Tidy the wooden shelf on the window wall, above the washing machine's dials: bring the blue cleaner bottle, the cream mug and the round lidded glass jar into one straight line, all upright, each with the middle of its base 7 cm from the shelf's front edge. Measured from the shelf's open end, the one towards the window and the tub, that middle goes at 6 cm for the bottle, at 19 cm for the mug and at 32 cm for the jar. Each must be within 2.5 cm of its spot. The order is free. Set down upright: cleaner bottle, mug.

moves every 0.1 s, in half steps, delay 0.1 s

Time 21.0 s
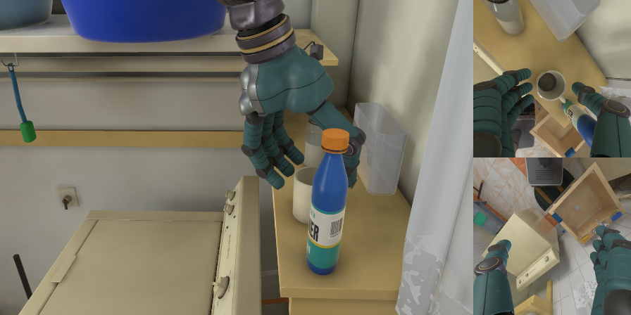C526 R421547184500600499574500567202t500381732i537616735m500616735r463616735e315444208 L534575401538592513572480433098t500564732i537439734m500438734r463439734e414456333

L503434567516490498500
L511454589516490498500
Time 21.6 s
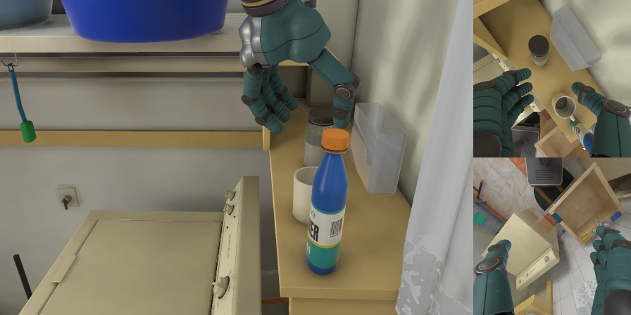C526 R421547184500600499574500567202t500381732i537616735m500616735r463616735e314443208 L536561429537588530578488439098t500564732i537439734m500438734r463439734e419460335

L508478563512492496500
L506486535509496497500
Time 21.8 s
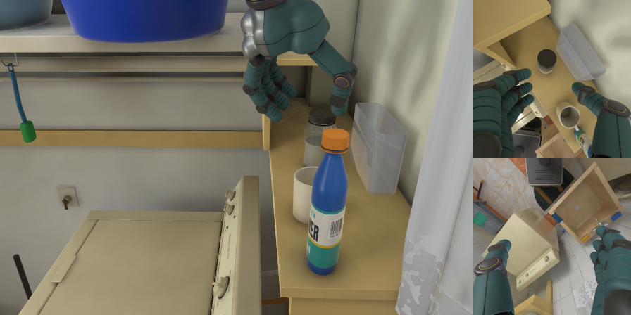C526 R421547184500600499574500567202t500381732i537616735m500616735r463616735e314443208 L537558436537586534580489441098t500564732i537439734m500438734r463439734e421463337

hold
hold
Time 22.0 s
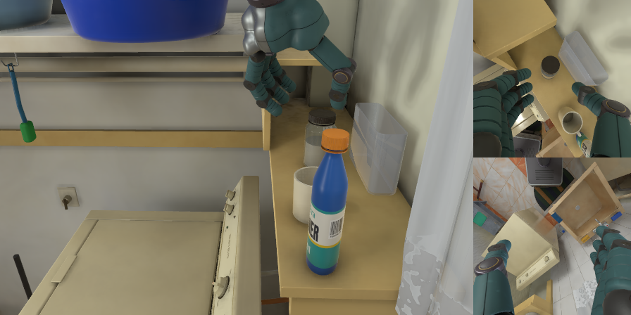C526 R421547184500600499574500567202t500381732i537616735m500616735r463616735e314444208 L537558438537586536580490441098t500564732i537439734m500438734r463439734e421463337

hold
hold
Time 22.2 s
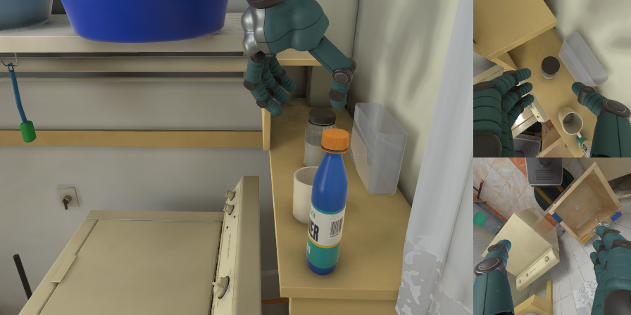C526 R421547184500600499574500567202t500381732i537616735m500616735r463616735e315444208 L537558438538585536580490441098t500564732i537439734m500438734r463439734e421463336

hold
hold
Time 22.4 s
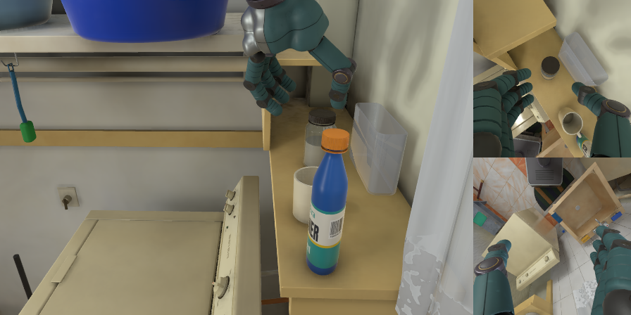C526 R421547184500600499574500567202t500381732i537616735m500616735r463616735e315444208 L537558438538585536580490441098t500564732i537439734m500438734r463439734e421463336

hold
L508516503
L516534513
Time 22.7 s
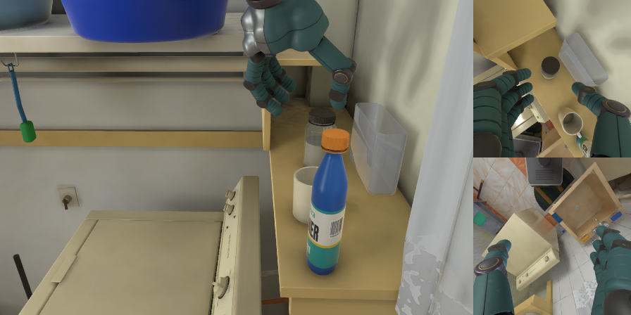C526 R421547184500600499574500567202t500381732i537616735m500616735r463616735e315444208 L537558439538585536580490441098t500564732i537439734m500438734r463439734e421464337

L523554523
L527562528
